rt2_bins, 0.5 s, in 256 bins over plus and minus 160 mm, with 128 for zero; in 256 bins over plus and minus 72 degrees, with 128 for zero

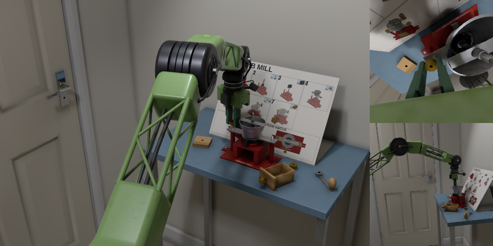R 1088 61 106, 0 0 -100, -47 -88 0, 23. Base. Camera -266 -352 832, 82 36 -45, 39 -92 -3

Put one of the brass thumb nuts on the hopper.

0 127 128 126 128 128 128 222 128 128 128
